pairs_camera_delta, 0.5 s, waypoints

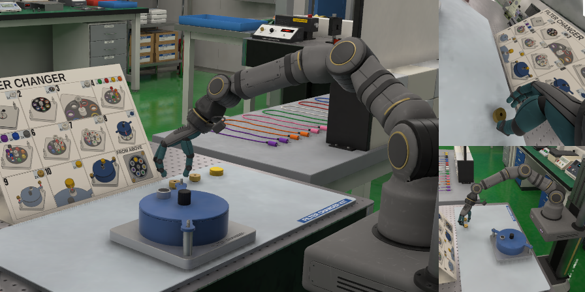R -101 59 1658, -4 97 26, -100 -4 0, 36, tips 12 15 105, 20 63 105, 6 64 106. Base. Camera 537, 4 -97 -26

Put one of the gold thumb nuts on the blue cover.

position x=-1 y=+22 z=+6 rotation rx=+0.0 ry=+0.0 rz=+0.0 grip=-16 thumb thumb_x=+0 thumb_y=+8 thumb_z=+0 index index_x=+0 index_y=-10 index_z=+0 middle middle_x=+0 middle_y=-10 middle_z=+0 | base forward=+0 left=-1 turn_left=+0.0
